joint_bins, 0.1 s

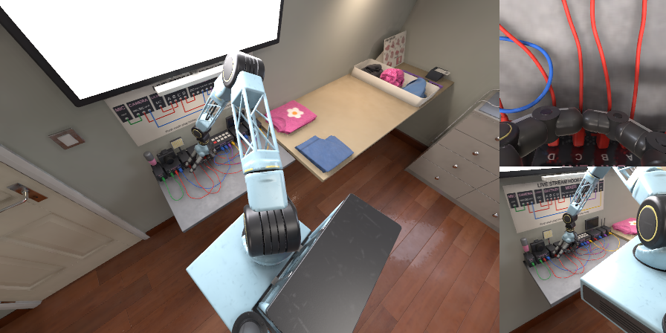R joints 39 64 29 98 -48 29 -64, 715 -187 30, 6 6 -100, 13 99 7, 0, tips 0 -12 157, 30 127 155, 0 8 160, -30 127 155. Torso joints 633. Base. Camera -9 151 994, 41 -42 -81, -72 -69 0

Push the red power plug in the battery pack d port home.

128 129 129 126 128 129 127 1 128 128 128 128 128 128 128 128 128 128 128 128 128 128 128 128
